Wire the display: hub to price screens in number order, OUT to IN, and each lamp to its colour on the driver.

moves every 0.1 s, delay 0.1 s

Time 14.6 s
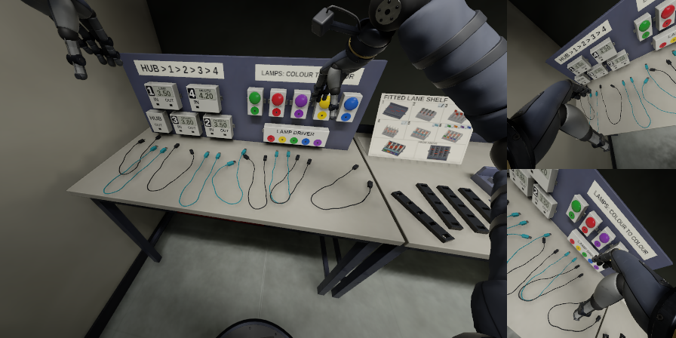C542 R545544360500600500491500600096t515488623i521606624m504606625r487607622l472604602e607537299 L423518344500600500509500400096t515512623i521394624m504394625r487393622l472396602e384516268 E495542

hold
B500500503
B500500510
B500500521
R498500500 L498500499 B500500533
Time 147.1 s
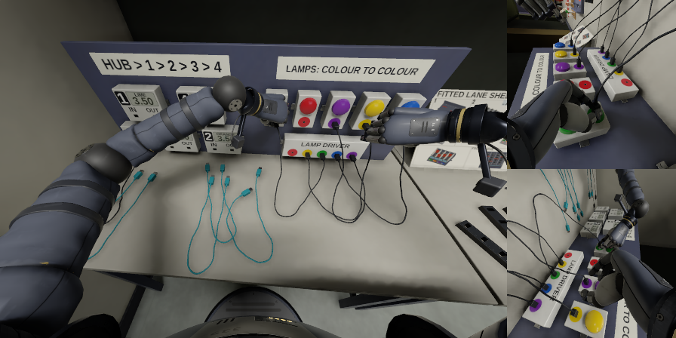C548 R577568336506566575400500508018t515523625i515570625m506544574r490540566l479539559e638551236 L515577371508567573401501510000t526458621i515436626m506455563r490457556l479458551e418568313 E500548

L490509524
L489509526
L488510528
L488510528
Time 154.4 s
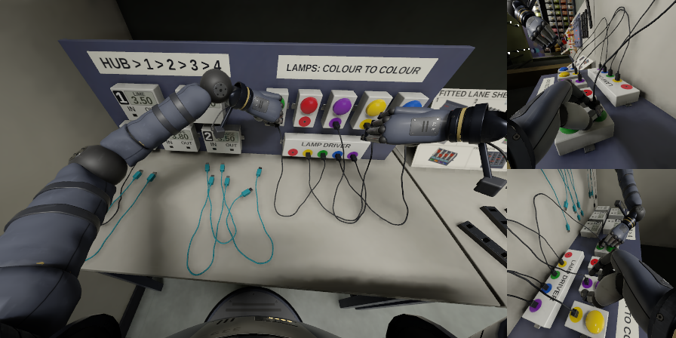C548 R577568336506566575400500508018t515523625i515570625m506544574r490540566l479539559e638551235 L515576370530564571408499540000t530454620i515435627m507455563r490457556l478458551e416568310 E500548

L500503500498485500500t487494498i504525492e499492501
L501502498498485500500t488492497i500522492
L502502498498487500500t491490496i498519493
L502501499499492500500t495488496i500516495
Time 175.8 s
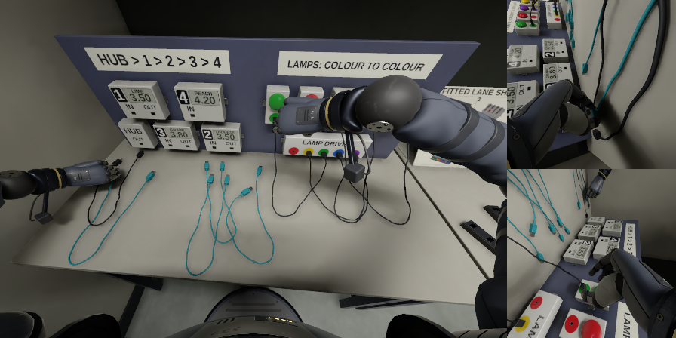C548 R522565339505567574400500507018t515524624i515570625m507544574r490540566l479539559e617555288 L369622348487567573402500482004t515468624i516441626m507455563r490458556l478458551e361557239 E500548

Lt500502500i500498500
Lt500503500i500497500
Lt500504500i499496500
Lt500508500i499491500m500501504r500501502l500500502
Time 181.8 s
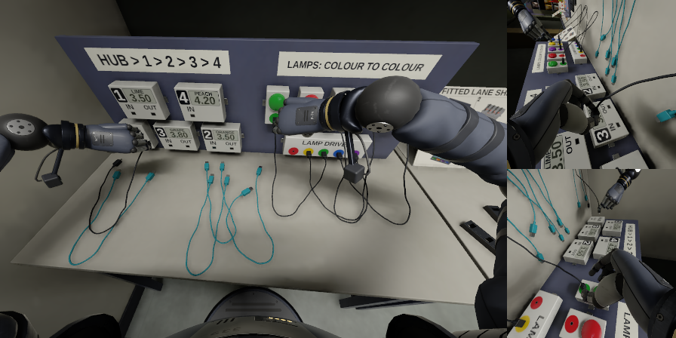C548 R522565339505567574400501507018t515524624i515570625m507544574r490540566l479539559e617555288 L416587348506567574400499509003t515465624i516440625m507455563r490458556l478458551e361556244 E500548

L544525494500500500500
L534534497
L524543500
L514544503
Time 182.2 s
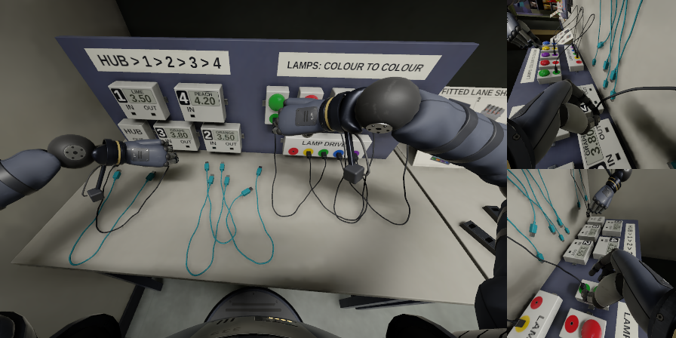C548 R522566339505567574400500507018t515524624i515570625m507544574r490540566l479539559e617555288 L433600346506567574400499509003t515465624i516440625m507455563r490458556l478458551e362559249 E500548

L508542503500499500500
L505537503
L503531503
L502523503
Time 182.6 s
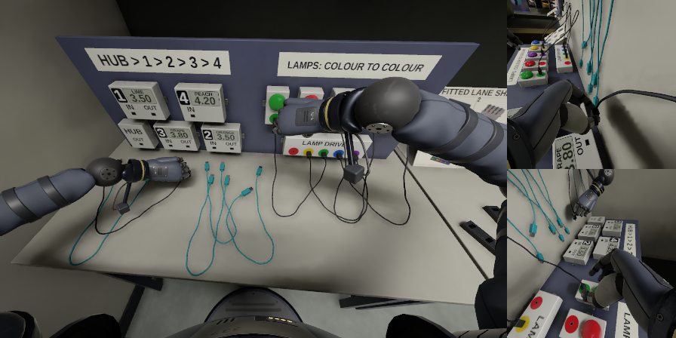C548 R522566339505567574400500507018t515524624i515570625m507544574r490540566l479539559e617555288 L436617348506567574400499508003t515465624i516440625m507455563r490458556l478458551e364566254 E500548

L501516502t501488496i502512496
L500508501t500496499i500504499
Lt500501500i500499500e500498502
Lt500502500i500498500
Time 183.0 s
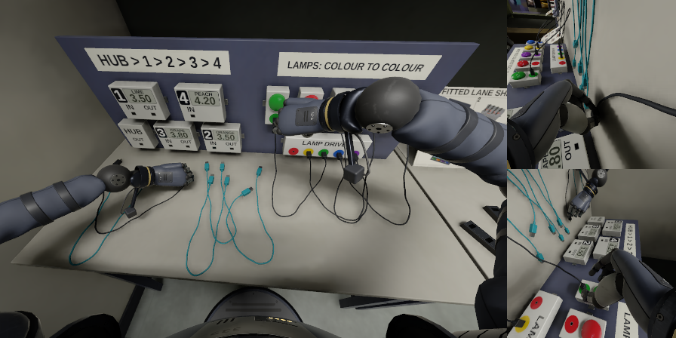C548 R522566339505567574400500507018t515524624i515570625m507544574r490540566l479539559e617555288 L437623348506567574400499508005t515466624i515439625m507455563r490458556l478458551e365569255 E500548

L500499500t500503500i500497500
Lt500504500i500496500
Lt500508500i499493500m500501505r500500503l501502503
Li499495500m500501506r500501504l500501503
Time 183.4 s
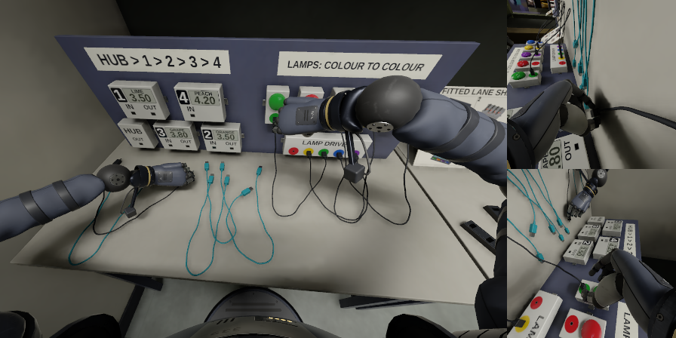C548 R522565339505567574400500507018t515524624i515570625m507544574r490540566l479539559e617555288 L437623348506567574400499508011t515470624i515435625m507455563r490458556l478458551e365568256 E500548

Li500497500m499500506r500502507l501502505
Lm499499504r500500504l500501503
L500499499m500500502r500500503
L500492498m500500502r500500502l500500502
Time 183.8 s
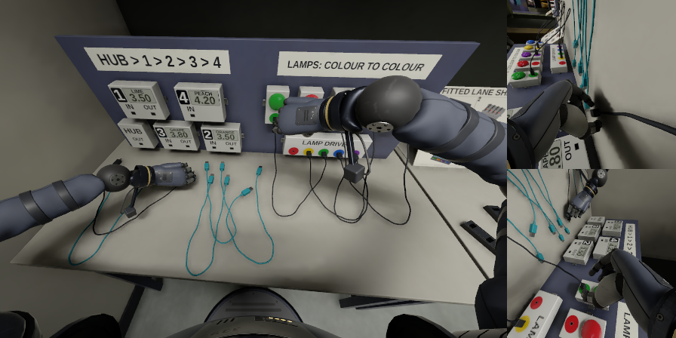C548 R522565339505567574400500507018t515524624i515570625m507544574r490540566l479539559e617555288 L437623348506567574400499508018t515476624i515430625m506455570r490459563l478460556e365568256 E500548

L500484497m500500502r500500502
L499481494m500500502r500500502
L499483491m500500502l501500501
L500490494r500501501l501500501
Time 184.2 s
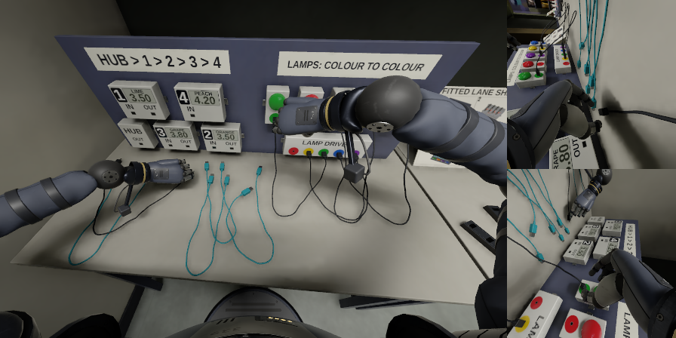C548 R522565339505567574400500507018t515524624i515570625m507544574r490540566l479539559e617555288 L436616346506567574400499508018t515476624i515430625m506456572r490459565l478460558e364565254 E500548

Lm500500502r500501501
L500500500l500500501
Lm500501501
L500498500
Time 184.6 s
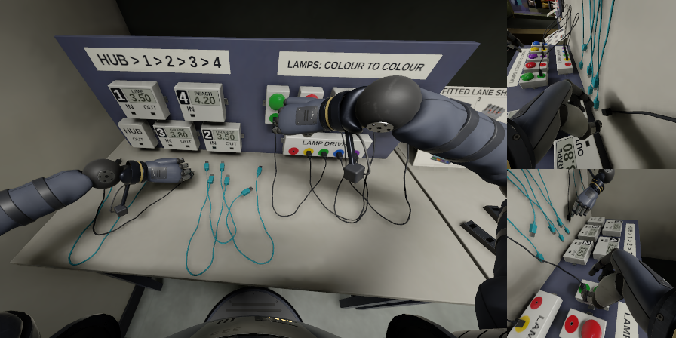C548 R522565339505567574400500507018t515524624i515570625m507544574r490540566l479539559e617555288 L436615345506567574400499508018t515476624i515430625m506456574r490460566l479460559e363564252 E500548

L500492500500501500500
L500483500
L500471500500501499500
L500462499500502499500
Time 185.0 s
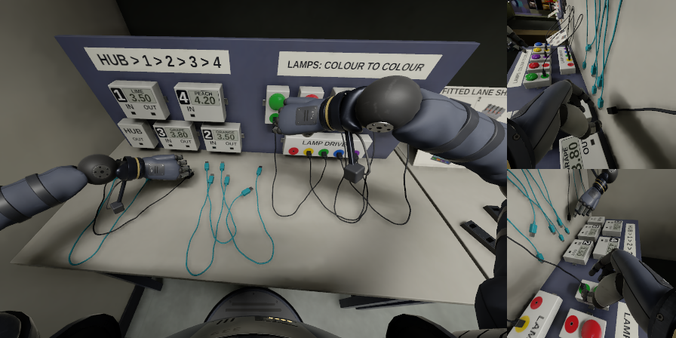C548 R522565339505567574400501507018t515524624i515570625m507544574r490540566l479539559e617555288 L436610345507567574400499509018t515476624i515430625m506457574r490460566l478460559e363563252 E500548

L500455500500503500500
L500452500
L500451500500502500500
L500451500500503500500
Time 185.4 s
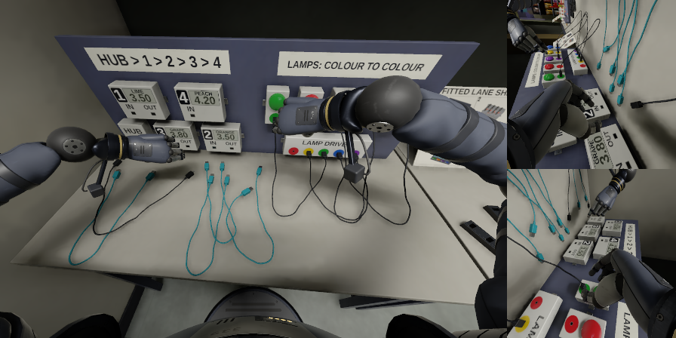C548 R522565339505567574400500507018t515524624i515570625m507544574r490540566l479539559e617555288 L436590345509567574401500512018t515476624i515430625m506457574r490460566l478460559e363560251 E500548

L500453501500503500500e501492508
L500458501500502500500e501492508
L500468500
L500478500499501499500
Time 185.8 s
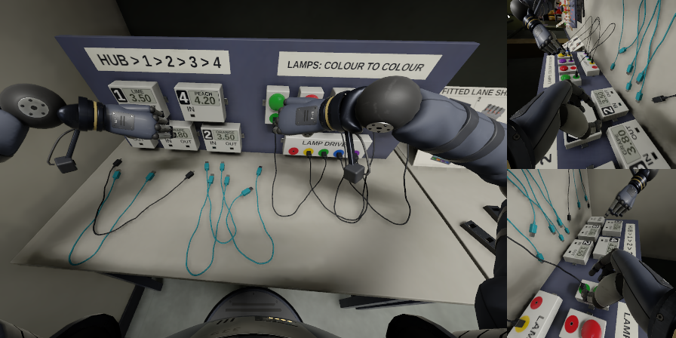C548 R522565339505567574400500507018t515524624i515570625m507544574r490540566l479539559e617555288 L436571345512567574401500516018t515476624i515430625m506457574r490460566l478460559e363556254 E500548

L500488500
hold
hold
hold
B500500505
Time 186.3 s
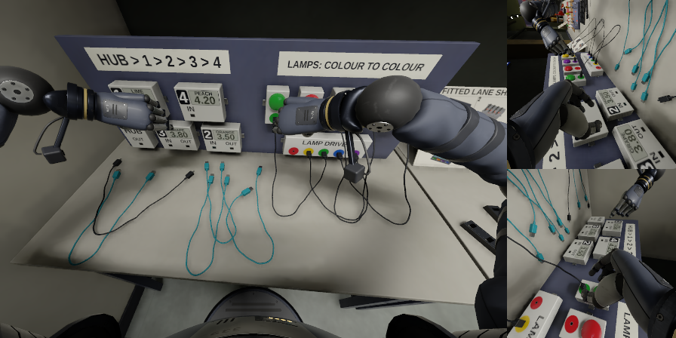C548 R522565339505567574400500507018t515524624i515570625m507544574r490540566l479539559e617555288 L437566345513567573401501517018t515476624i515430625m506457574r490460566l478460559e364556256 E500548

B500500519
R499500500 L499500500 B500500538
L497500500 B500500551
R497500500 B500500554
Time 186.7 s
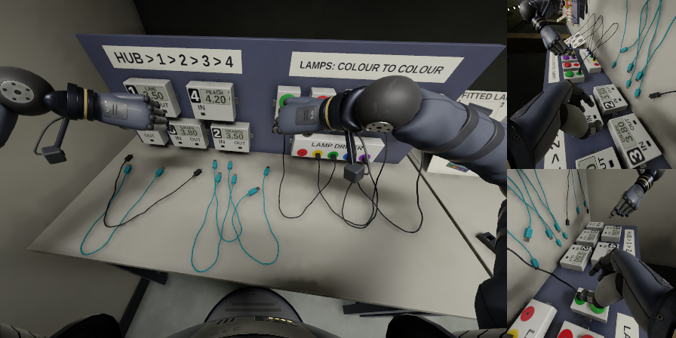C548 R521565339505567574400500507018t515524624i515570625m507544574r490540566l479539559e618555285 L436566345513567573401500517018t515476624i515430625m506457574r490460566l478460559e364556258 E500548

B500500546
L501500499 B500500531
hold
R503500500 L503500501
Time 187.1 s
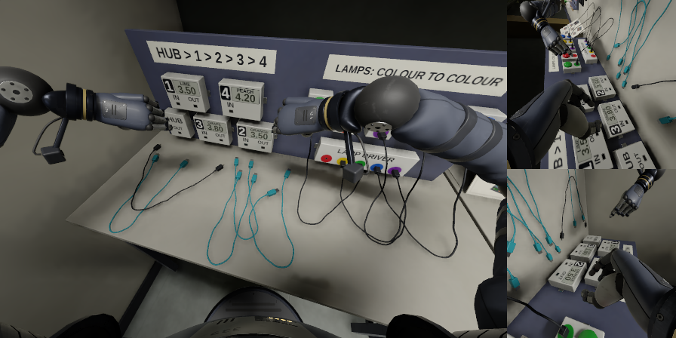C548 R522565339506567574400501507018t515524624i515570625m507544574r490540566l479539559e618555288 L436567345513567573401501517018t515476624i515430625m506457574r490460566l478460559e364556256 E500548

hold
hold
hold
hold
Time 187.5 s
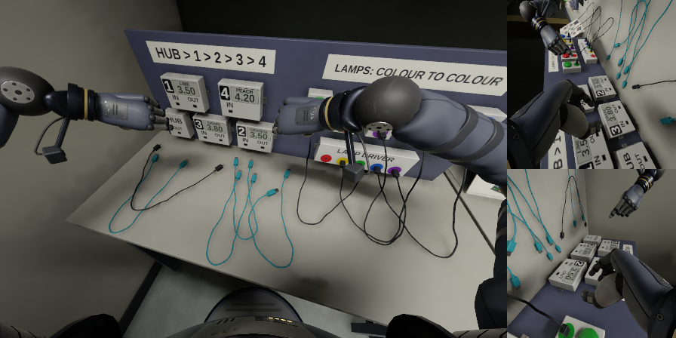C548 R522565339505567574400500507018t515524624i515570625m507544574r490540566l479539559e617555288 L436567346513567573401501517018t515476624i515430625m506457574r490460566l478460559e363556256 E500548

hold
R494505502 L495500505
R486511504500501500500 L487500511500501500500
R475517506500504500500 L478500519500503500500
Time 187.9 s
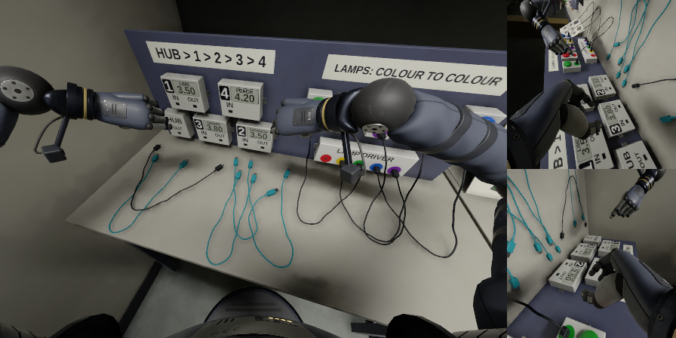C548 R520567340506567574400500507018t515524624i515570625m507544574r490540566l479539559e616555289 L435567347513567573401501517018t515476624i515430625m506457574r490460566l478460559e363556256 E500548

R467522508500508500500 L472500525500503500500
R462526509500511500500 L467500530500503500500
R460528509500513500500 L465500531500503500500
R459529510501515500500 L466500530500503501500
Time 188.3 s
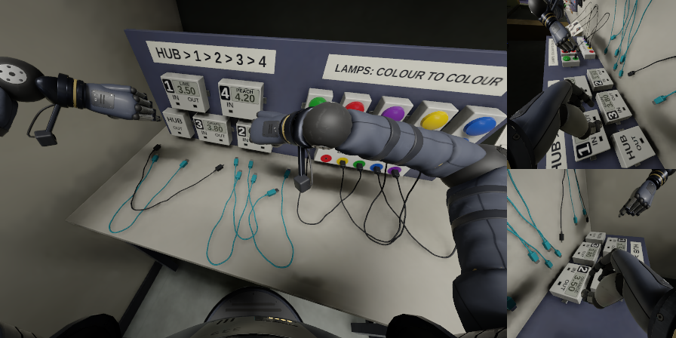C548 R506577343515567573402500520018t515524624i515570625m507544574r490540566l479539559e603560300 L422567358517567572402501522018t515476624i515430625m506457574r490460566l478460559e365557261 E500548

R459528510501515500500 L470500527501503501500
R459528510500514500500 L477500520
R459528510500514500500e442512514 L484500514500501500500
R459528509501515500500e440513509 L492499507
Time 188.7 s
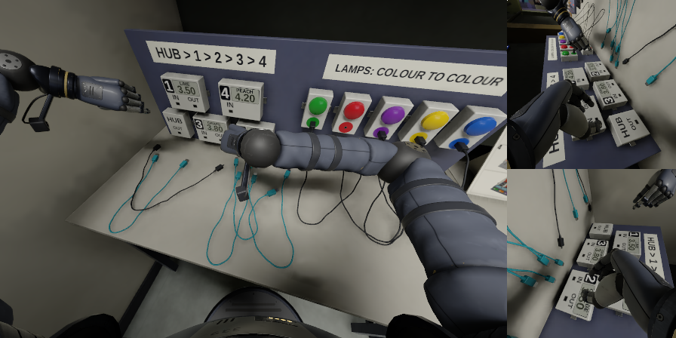C548 R489589348531567567409501541018t515524624i515570625m507544574r490540566l479539559e578567311 L411567368519567572403500526018t515476624i515430625m506457574r490460566l478460559e369559269 E500548

R460528510501515500500e441513504
R460530510501514500500e442514499
R461530511500514500500e446512495
R465530511500511500500
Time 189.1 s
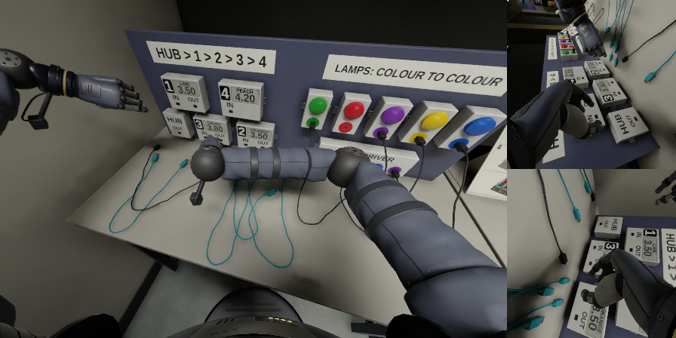C548 R472602352545567559420500560018t515524624i515570625m507544574r490540566l479539559e553572313 L409567369519567572403500526018t515476624i515430625m506457574r490460566l478460559e370559271 E500548

R471528510500508500500
R481524508
R491519506
R498511503
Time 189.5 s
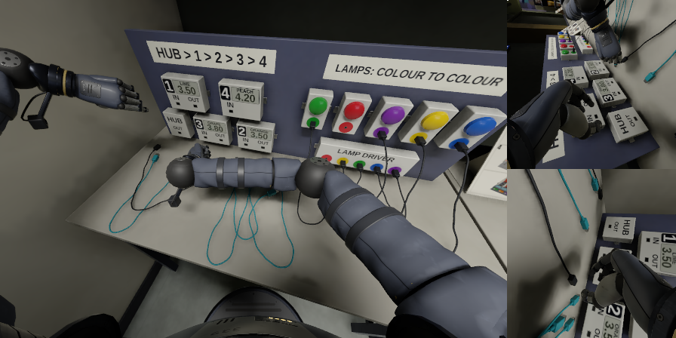C548 R461613356551566554427501568018t515524624i515570625m507544574r490540566l479539559e535577309 L409567369519567572403500526018t515476624i515430625m506457574r490460566l478460559e370559271 E500548

R500504501500500501500
hold
hold
R501500500
hold
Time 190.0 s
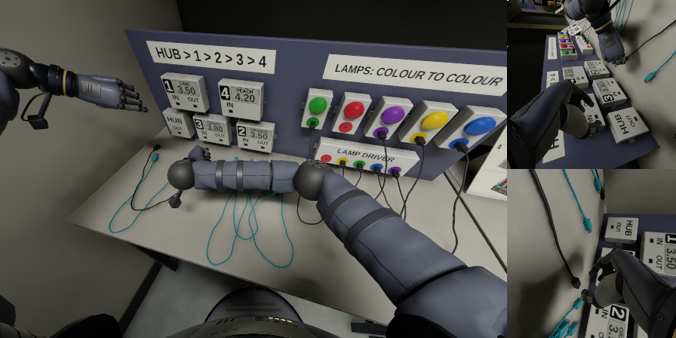C548 R461615356551567554427500568018t515524624i515570625m507544574r490540566l479539559e534579309 L409567369519567572403500526018t515476624i515430625m506457574r490460566l478460559e370559271 E500548

R502502501
R503506503
R505510504
R505513505500501500500
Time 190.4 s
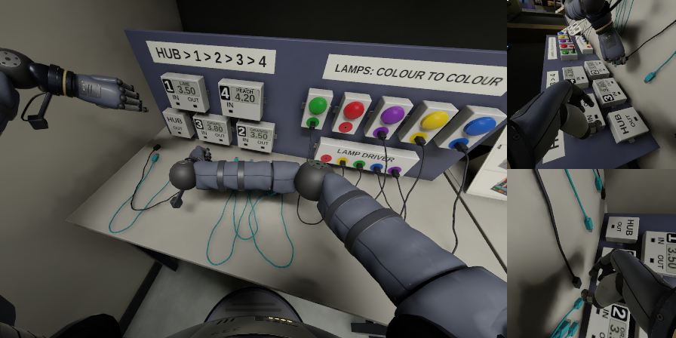C548 R461616357551567554427500568018t515524624i515570625m507544574r490540566l479539559e535579309 L409567369519567572403500526018t515476624i515430625m506457574r490460566l478460559e370559271 E500548

R504514504t500504500i500495500
R502513501
R501509500t500504500i500495500
Rt500504500i500494500
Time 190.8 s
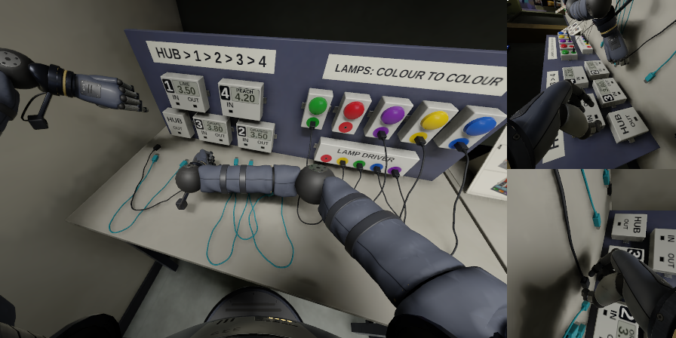C548 R463622358551567554427500569014t515526624i515567626m507544574r490540566l479539559e536582308 L409567369519567572403500526018t515476624i515430625m506457574r490460566l478460559e370559271 E500548

Ri500495500
Rt500503500i500494500
Rt500503500i501494500
Rt500504500i501494500
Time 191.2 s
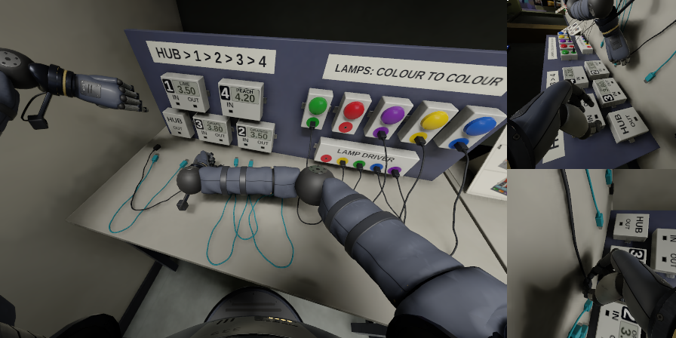C548 R463623358551567554427500569007t515530624i515561626m507544574r490540566l479539559e536582308 L409567369519567572403500526018t515476624i515430625m506457574r490460566l478460559e370559271 E500548

Rt501503499i501495498
Rt501509497i502490496m500500498r500501498l500501498
R501499500t502516495i503484493m500500497r500500497l501500497 L500501500
R501491500500498500500t502517495i503484494m500500497r500500497l501500497 L497508503
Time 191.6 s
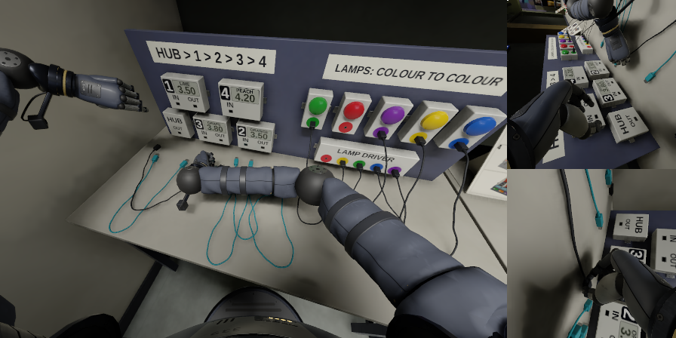C548 R463623358551567554427500569005t515530624i516558625m507544574r490540565l479539559e536582308 L409567369519567572403500526018t515476624i515430625m506457574r490460566l478460559e370559271 E500548

R500481499500495500500t501517495m500500497r500500497l501500497 L493517506500499500500e500502500
R499469497500491500500m500500497r500500497e512482509 L490529509500495500500e498505495
R498459495500488500500t502516495m500500497r500500497l500500498e515476511 L486538512500489500500
R497451493500487500500m500500497r500500497l500500498 L484544513500487500500
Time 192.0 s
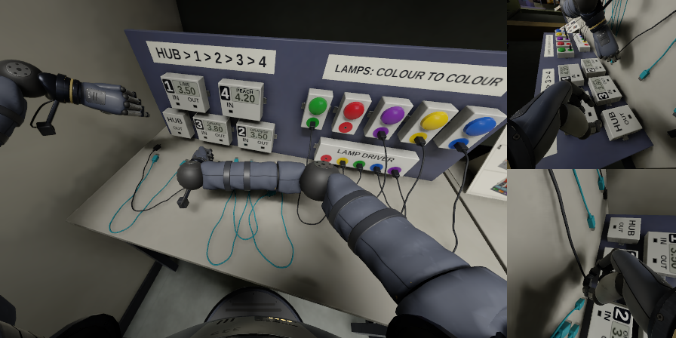C548 R463615358547567558423500563004t514532624i518558626m507544570r490540561l479539555e539578310 L407574372517567572403500523018t515476624i515430625m506457574r490460566l478460559e370560270 E500548

R496448492500486500500e514466510 L483546514501486501500
R495448492500486500500t503516495m500500497r500501498l500501498e513458509 L483547515501485501500
R495449492500486500500e513452507 L485547515500485500500
R496452492499486500500m500500497r499501498e514458505 L486546514500487500500
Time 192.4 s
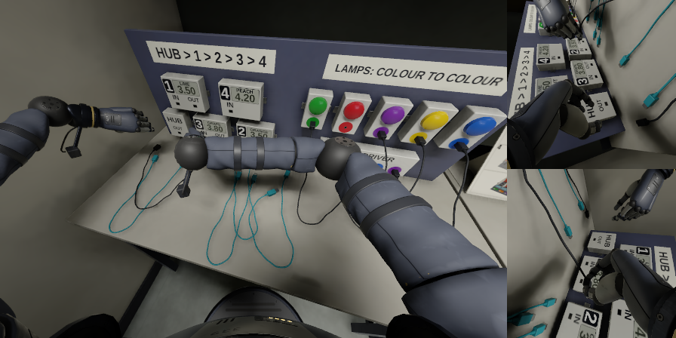C548 R460594355534566566411500546004t515532624i518558626m507544566r490540558l479540553e546564314 L399594378501567574400500502018t515476624i515430625m506457574r490460566l478460559e369566268 E500548

R497456493499487500500e513470502 L488543513500489500500
R497465495500490500500t504516495m500501498r500501499l500501499e508480500 L493534510500493500500
R498475497500494500500 L497523507
R499488498500497500500 L499513503
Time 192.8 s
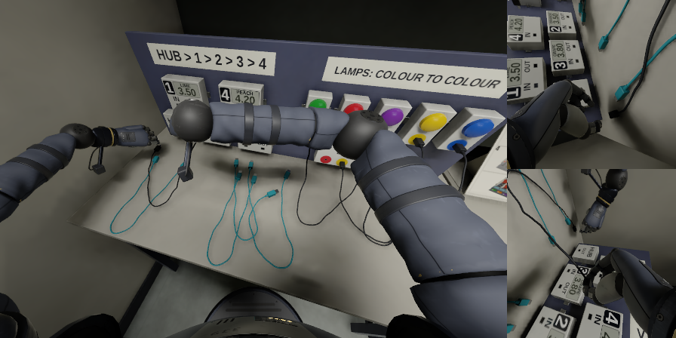C548 R458575352521567572404500529004t515532624i518558626m507544563r490541557l478541552e550550315 L393612384490567573401500486018t515476624i515430625m506457574r490460566l478460559e371572270 E500548

Rr499501499l500501500
hold
hold
R500500500
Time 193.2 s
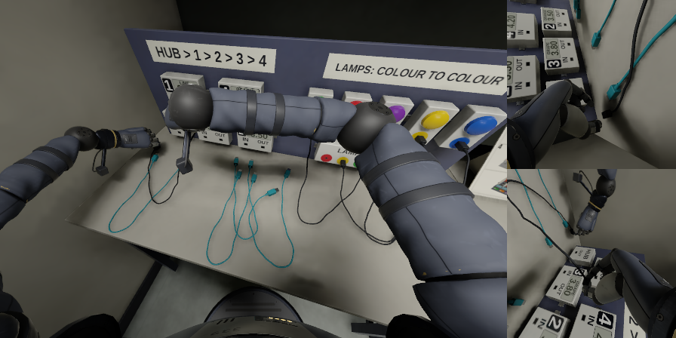C548 R458571352519567572403500526005t516532624i518558626m507545563r490542556l478542551e551548315 L393615385490567573401500486018t515476624i515430625m506457574r490460566l478460559e372573270 E500548

hold
R505500500
R514501500
R526502502
R538503503
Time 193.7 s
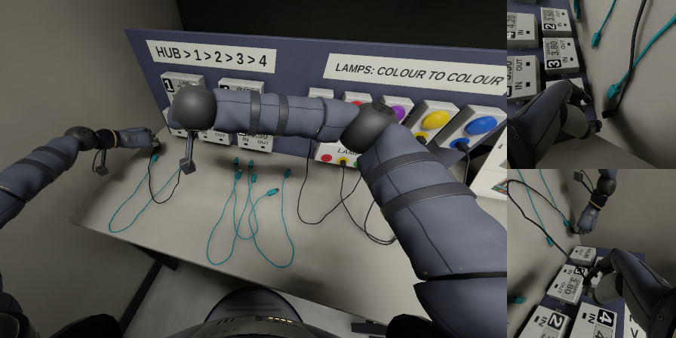C548 R460571352519567572403500526005t516532624i518558626m507545563r489542556l478542551e554548315 L393615385490567573401500486018t515476624i515430625m506457574r490460566l478460559e372573270 E500548

R545503503
R547504503
R541503503
R530502502e529501493
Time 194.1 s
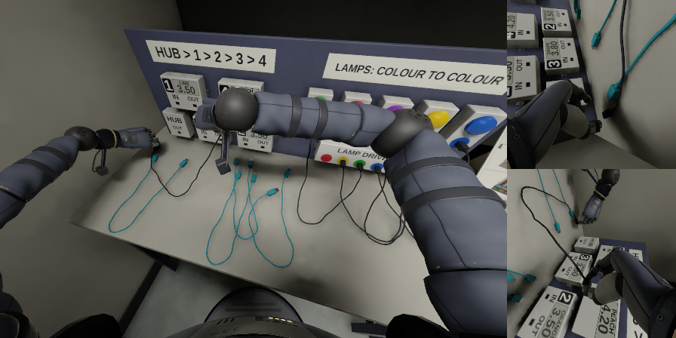C548 R478573353519566572403500526005t516532624i518558626m507545563r489542556l478542551e571551314 L393614385490567573401500486018t515476624i515430625m506457574r490460566l478460559e372573270 E500548

R518502501e517498495
hold
R501500500
hold
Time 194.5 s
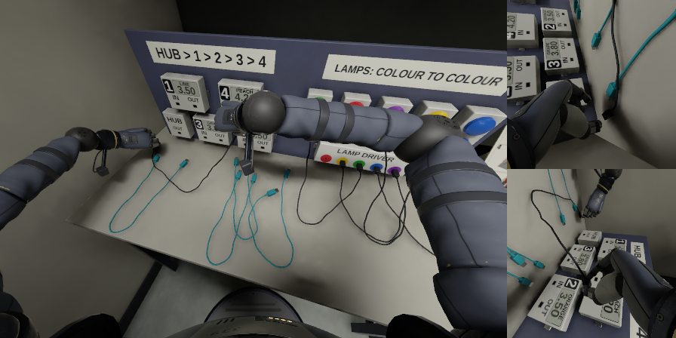C548 R487574354519567572403500526005t516532624i518558626m507545563r489542556l478542551e580552312 L393615385490567573401500486018t515476624i515430625m506457574r490460566l478460559e372573270 E500548

hold
hold
hold
Rt504517495r500501500
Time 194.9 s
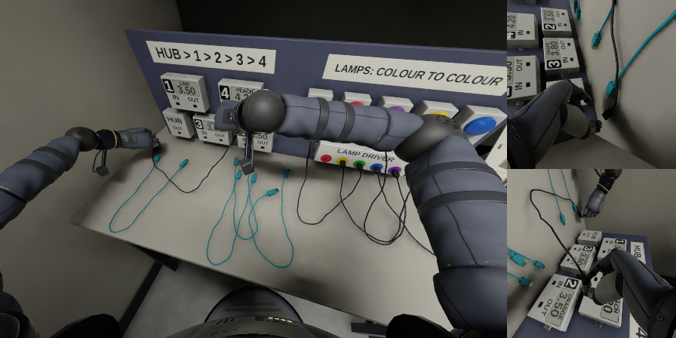C548 R487574354519567572403500526005t516532624i518558626m507545563r489542556l478542551e580552312 L393615385490567573401500486018t515476624i515430625m506457574r490460566l478460559e372573270 E500548

R500499500
hold
hold
hold
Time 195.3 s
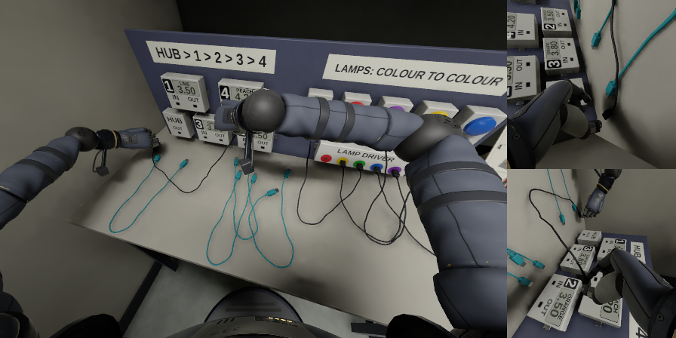C548 R487574354519567572403500526004t518532624i518558626m507545563r490543556l478542551e580551312 L393615385490567573401500486018t515476624i515430625m506457574r490460566l478460559e372573270 E500548

L499507502500506501500
L497515504500511501500t500496500i500503500
Rt501516494i501483493 L498519504500510500500t500495500i500504500
L499517502501506499500i500504500
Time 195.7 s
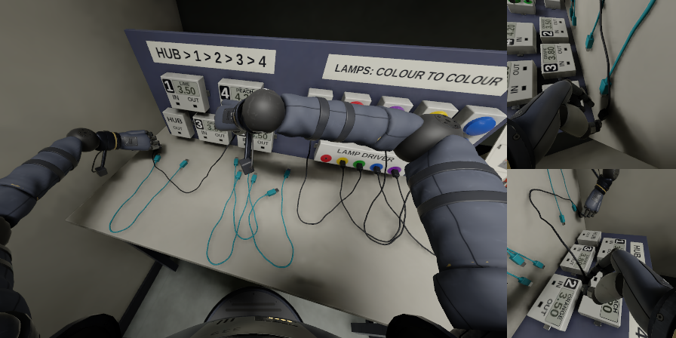C548 R487574354519567572403500526004t518532624i518558626m507545563r490543556l478542551e580551312 L392619386497567574400499496015t515474624i515432625m506457574r490460566l478460559e374575273 E500548

L500510500t500496500i500504500
L500503500500500500500t500496500i500504500
Li500504500
Lt500496500i500504500
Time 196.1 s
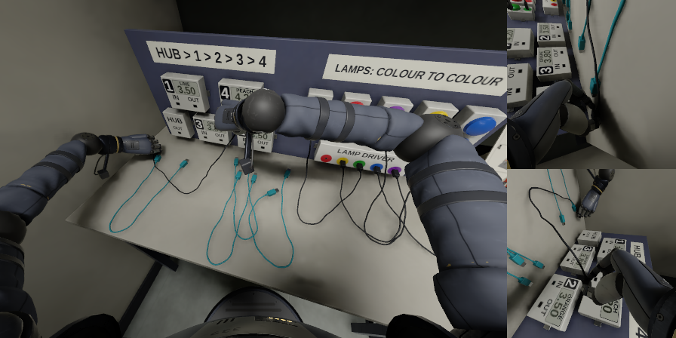C548 R487574354519567572403500526004t518532624i516558625m507545563r490543556l478542551e580551312 L392623386500567575400500499008t515469624i516436625m506457574r490460566l478460559e377578276 E500548

Rt500516495i503484494 Lt500496500i500505500
Lt500501500i500505500
Lt501495498i501506498
Lt501488496i502511496m500500497r500500497l501500498
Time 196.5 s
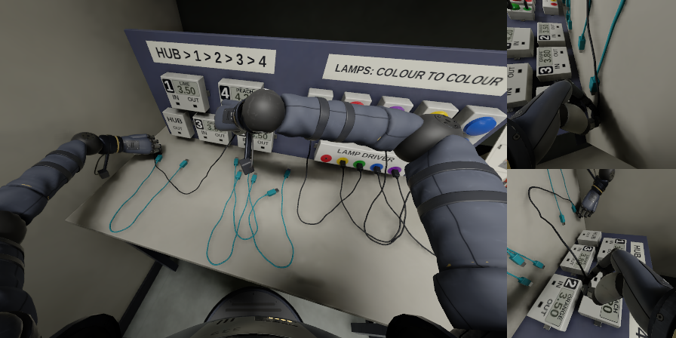C548 R487574354519567572403500526004t518532624i516558626m507545563r490543556l478542551e580551312 L392623386500567575400500499006t515469625i515440626m506457574r490460566l478460559e377578276 E500548

L500499500t502481494i503514494
L500491499m500500497r500500497l501500497
L501481499i502515494m500500497r500500497
L503467497m500500497l501500498e491482495
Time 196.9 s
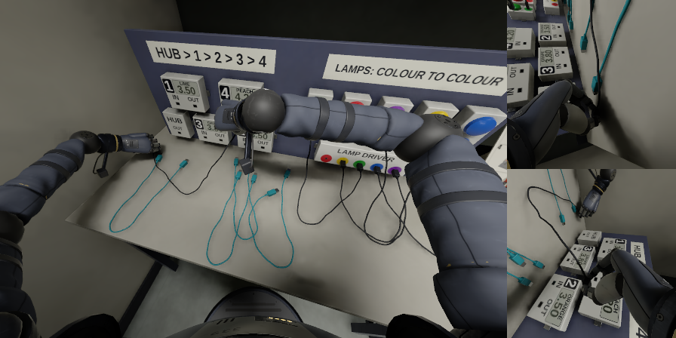C548 R487574354519567572403500526004t518532624i516558626m507545563r490543556l478542551e580551312 L393620386500567575400500499003t515466624i517440625m506457571r490460563l479460557e376577275 E500548

Rt499516495 L505457495m500500497r500500497l500500498e489478493
L510452493
L517452491500501500500m500500497r500499497l500500498
L527456489500502500500
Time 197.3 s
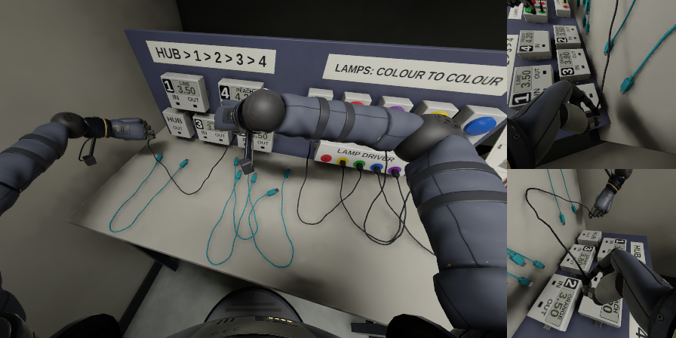C548 R487574354519567572403500526004t516532624i516558626m507545563r490543556l478542551e580551312 L396602384499567575400500499003t515466624i516440625m507456567r490460560l479460554e372570273 E500548

L535463489500502500500m500500497r500499498l500499498
L542469489500502500500
R501500499 L545474488500503500500m500499498r500499498l500499498
R506497497 L547477488e501489505
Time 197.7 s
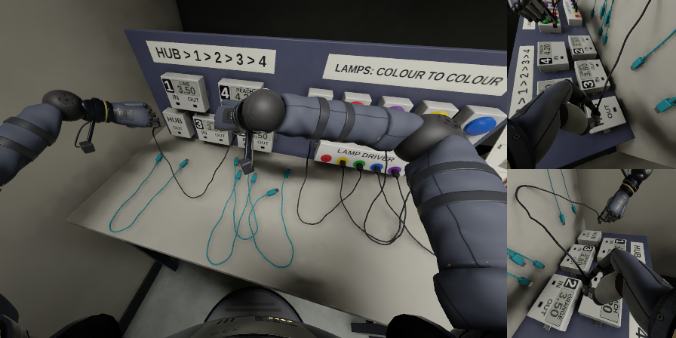C548 R487574354519567572403500526004t515532624i516558626m507545563r490543556l478542551e580551312 L412586379501566575400499502003t515466624i516440625m507456564r490459558l478459552e370564270 E500548

R513494495 L548478489500502500500
R523489492 L549478489500502500500r499498499l500499499
R532485488 L549479489500503499500
R539483486 L548479489500503499500
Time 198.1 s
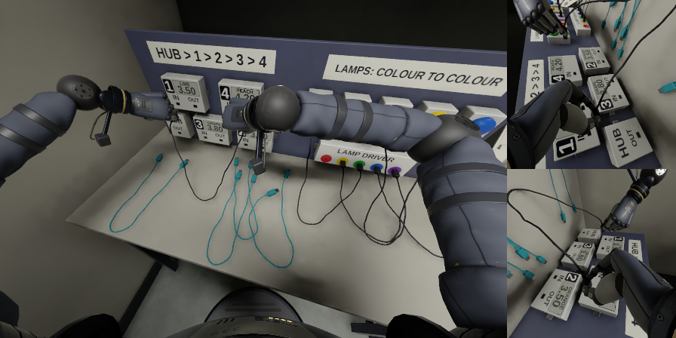C548 R494571351519566572403500526004t515532624i516558626m507545563r490543556l478542551e585551310 L432577374503567575400499505004t515466624i516440625m507455563r490458556l478458551e371561273 E500548

R542485485 L548479488500502500500
R544487484 L549481488500502500500e512489519
R545489484 L550484488500503500500
R546491485 L551486488
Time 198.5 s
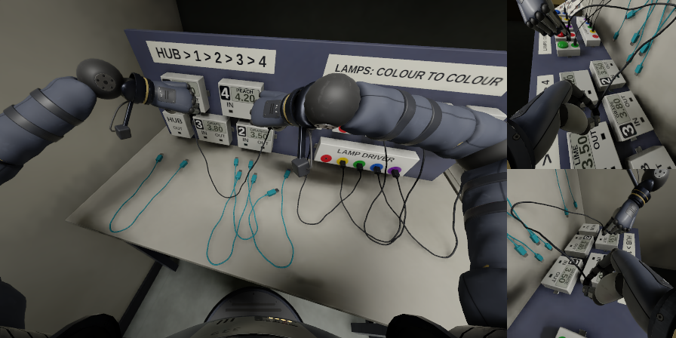C548 R512564344519566572403500526004t515532624i517558626m507545563r490543556l478542551e602548301 L453569369506567574400500509004t515466624i516440625m507455563r489457556l478458551e376557281 E500548

R546493485499500500500 L551489488500502500500
R546497485e540501457 L551492488500502499500
R546499486e538501452 L552494487500502499500
R547500486t502516495e535502447 L552496487500502500500
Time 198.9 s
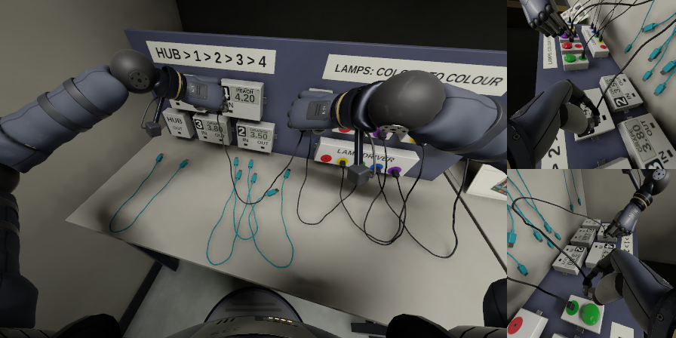C548 R532562338519567572403500526004t515532624i517558626m507545563r490543556l478542551e620549285 L476565364509567574401500512004t515466624i516440625m507455563r489457556l478458551e384554291 E500548

R547501486 L552498487500503500500
R547501486 L552499488500503500500
R546501486 L552500488500502500500e533493522
R547501486 L552500488500502500500e537490521
